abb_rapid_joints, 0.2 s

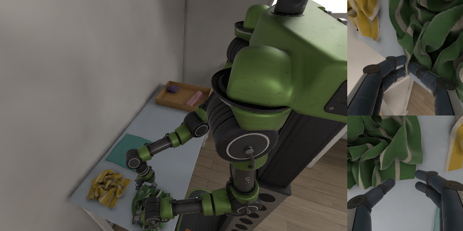R joints -45 27 53 22 -103 45, 421 153 857, 14 0 -99, 99 -1 14, 34, tips 0 -26 146, 12 25 147, -12 25 146. L joints 23 -23 102 2 -75 -19, 391 314 833, 70 5 -71, -71 -5 -70, 0, tips 0 13 144, 12 -5 147, -12 -2 146. Torso joints 762. Base. Camera 121 512 1760, 27 -70 -66, -94 -35 0
T_ROB_R: MoveAbsJ [-44.6,26.5,53.5,22.5,-102.8,45.5], vmax, fine, tool0;
T_ROB_R: g_MoveTo 34.1;
T_ROB_R: Set_thumb [0.0,-26.3,145.7];
T_ROB_R: Set_index [11.5,24.9,146.7];
T_ROB_R: Set_middle [-11.5,24.8,146.4];
T_ROB_L: MoveAbsJ [22.8,-22.6,101.8,1.6,-74.7,-19.1], vmax, fine, tool0;
T_ROB_L: g_MoveTo 0.0;
T_ROB_L: Set_thumb [0.0,12.6,144.3];
T_ROB_L: Set_index [11.5,-4.7,146.9];
T_ROB_L: Set_middle [-11.5,-2.3,146.2];
Set_torso [761.9];
Set_base [0.0,0.0,0.0];

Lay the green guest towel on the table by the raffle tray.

T_ROB_R: MoveAbsJ [-44.0,27.3,51.2,23.4,-102.1,45.2], vmax, fine, tool0;
T_ROB_R: Set_thumb [0.0,-26.2,144.9];
T_ROB_R: Set_index [11.5,24.9,147.2];
T_ROB_R: Set_middle [-11.5,25.2,146.5];
T_ROB_L: g_MoveTo 0.2;
T_ROB_L: Set_thumb [0.0,-1.6,138.1];
T_ROB_L: Set_index [11.5,8.0,140.6];
T_ROB_L: Set_middle [-11.5,9.5,140.9];
Set_base [0.0,0.1,0.0];
